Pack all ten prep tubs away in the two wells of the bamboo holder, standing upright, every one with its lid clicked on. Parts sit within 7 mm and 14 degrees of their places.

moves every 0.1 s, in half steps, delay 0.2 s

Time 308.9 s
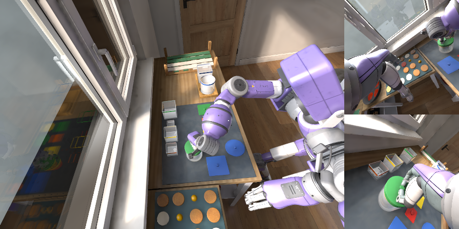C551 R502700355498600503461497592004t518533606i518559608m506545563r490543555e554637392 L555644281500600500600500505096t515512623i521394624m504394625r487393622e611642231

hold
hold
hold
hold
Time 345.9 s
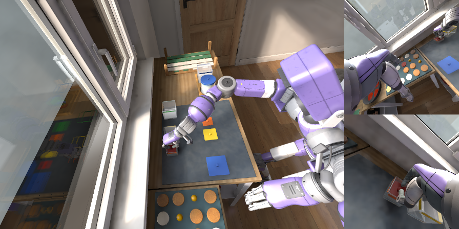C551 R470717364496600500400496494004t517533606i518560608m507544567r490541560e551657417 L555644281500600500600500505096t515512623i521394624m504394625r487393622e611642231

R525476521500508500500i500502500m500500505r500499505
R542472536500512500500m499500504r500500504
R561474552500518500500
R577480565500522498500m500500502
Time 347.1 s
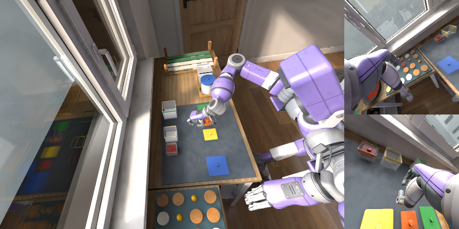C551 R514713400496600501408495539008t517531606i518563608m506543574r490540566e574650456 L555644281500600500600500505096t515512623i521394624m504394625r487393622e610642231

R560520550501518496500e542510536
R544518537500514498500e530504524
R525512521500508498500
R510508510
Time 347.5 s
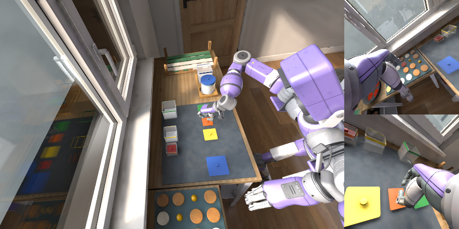C551 R526716411497600502414496551008t517531606i518563608m506543574r490540566e582653463 L555644281500600500600500505096t515512623i521394624m504394625r487393622e611642231

R502504502
hold
hold
hold
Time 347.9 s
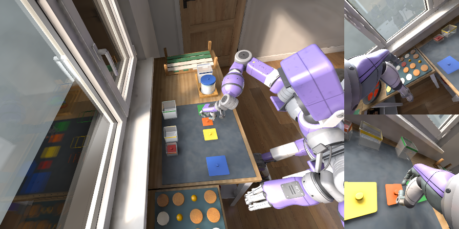C551 R529718413497600502415497553008t517531606i518563608m506543574r490540566e584653465 L555644281500600500600500505096t515512623i521394624m504394625r487393622e611642231

R500510500t500498500i499502500
R500520500
R500528500
R500530498
R500528498
R500524500
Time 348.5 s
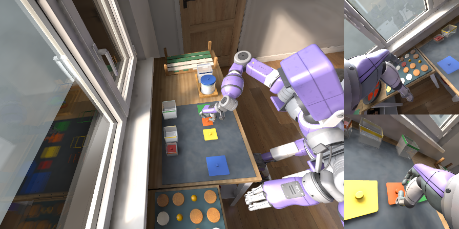C551 R529722413497600502415497553010t517529606i517565608m506543574r490540566e583655465 L555644281500600500600500505096t515512623i521394624m504394625r487393622e611642231

R500516502
R500510500
R500506500
hold
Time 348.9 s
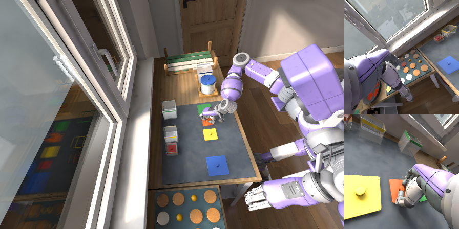C551 R529726413497600502415497553010t517529606i517565608m506543574r490540566e583657464 L555644281500600500600500505096t515512623i521394624m504394625r487393622e611642231

hold
Rt501505500i501495500
Rt500505500
Ri500495500
Rt500497500i500495500
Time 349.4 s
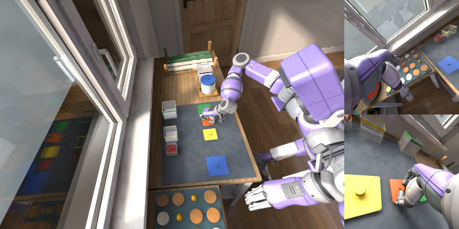C551 R529726413497600502415497553006t517532606i518562608m506543574r490540566e583657464 L555644281500600500600500505096t515512623i521394624m504394625r487393622e611642231

Rt500497500i500499500
Rt501501499i501498499m500500499r500500499
Rt501505498i501497498m500500497r500500497
Rt501506498i501496498
Ri500495498m500500497r500500497
R498500500t500505499i500494498m500500497r500500497
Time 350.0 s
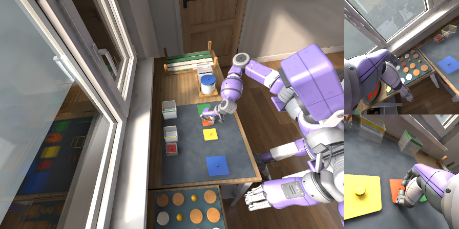C551 R529726413497600502415497553004t518533605i519559607m506543572r490540564e583657464 L555644281500600500600500505096t515512623i521394624m504394625r487393622e611642231

R496496497m500500497r500500497
R491488494m500500497r500500497
R479478484
R463468469i501494497m500500497r500501497
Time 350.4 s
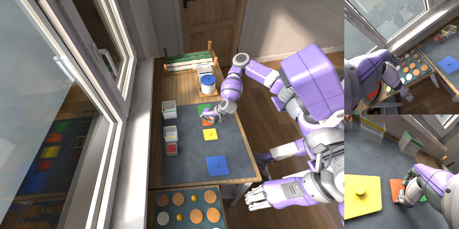C551 R528726412497600502415497553003t518533606i518559608m506544569r490540561e582657464 L555644281500600500600500505096t515512623i521394624m504394625r487393622e611642231

R444464451
R426460437m500500497r500501498e435472435
R416458429e431470422
R409458424m500501498r500501499
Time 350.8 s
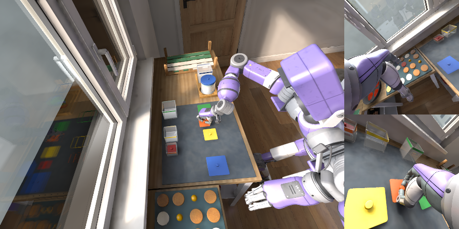C551 R519720405497600502415497553003t518533606i518559608m506544565r490541557e572653455 L555644281500600500600500505096t515512623i521394624m504394625r487393622e611642231

R409462424
R407462421
R407466421
R409474422
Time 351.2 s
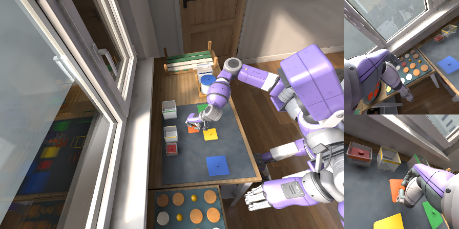C551 R502712391498600502415497553004t518533606i518559608m506544563r490542556e562649441 L555644281500600500600500505096t515512623i521394624m504394625r487393622e611642231

R410486426
R414498429
R430506442
R445510455
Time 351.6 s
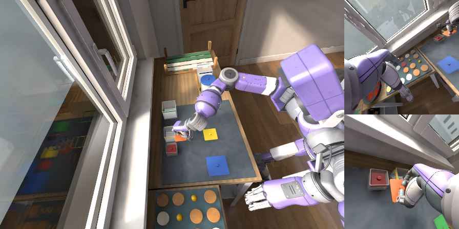C551 R481706373498600502415498553004t518533606i518559608m506545563r490542556e551650413 L555644281500600500600500505096t515512623i521394624m504394625r487393622e611642231

R462510473
R480510488
R492506499
hold
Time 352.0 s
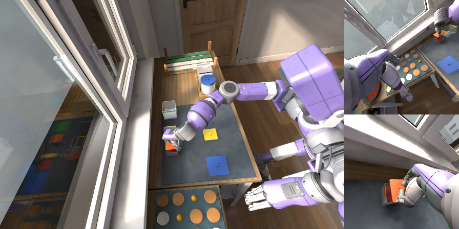C551 R470708364498600502415497553004t518533606i518559608m506545563r490542556e550654400 L555644280500600500600500505096t515512623i521394624m504394625r487393622e611642231

hold
hold
R500500500
R500502500
R502508500
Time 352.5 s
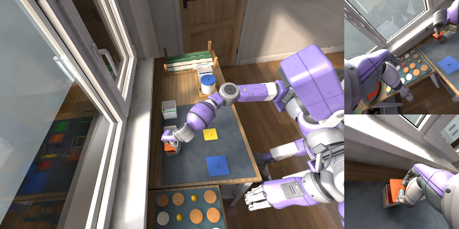C551 R470708364497600502415497553004t518533606i518559608m506545563r490542556e550654400 L555644281500600500600500505096t515512623i521394624m504394625r487393622e611642231

R502516500
R502520500
R502522500500498500500
R502520500
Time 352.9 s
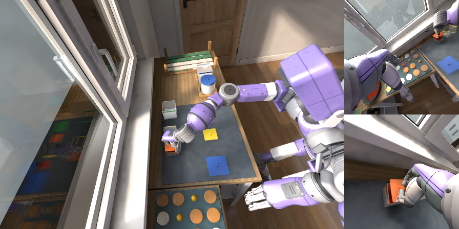C551 R470711364497600502415497553004t518533606i518559608m506545563r490542556e550655400 L555644281500600500600500505096t515512623i521394624m504394625r487393622e611642231

R500518500
R500514500
R500510500
R500506502
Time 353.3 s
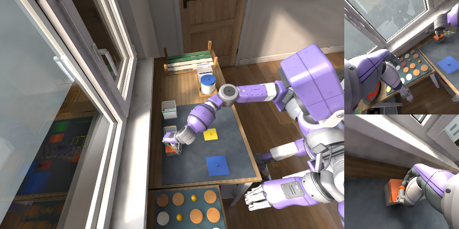C551 R470715364497600502415497552004t518533606i518559608m506545563r490542556e550657400 L555644281500600500600500505096t515512623i521394624m504394625r487393622e611642231

R500508500
R500514500
R500522500
R500528500
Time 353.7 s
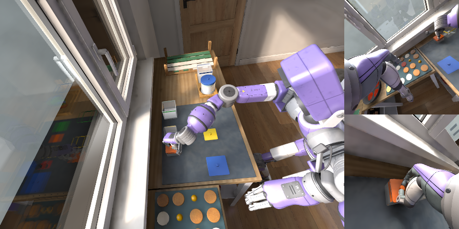C551 R470716364497600502415496552004t518533606i518559607m506545563r490542556e550658400 L555644281500600500600500505096t515512623i521394624m504394625r487393622e611642231

R500534500
R500538502
R500540502
hold
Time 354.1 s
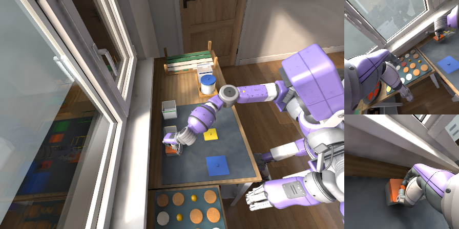C551 R471716364496600501415496552004t518534605i518560607m506545563r490542556e550658400 L556644281500600500600500505096t515512623i521394624m504394625r487393622e611642231

hold
R498526502t500502500i500496500
R498516502t500500501i500499500
R500506502t500499500i500501500
R500496502t500498500i500502500
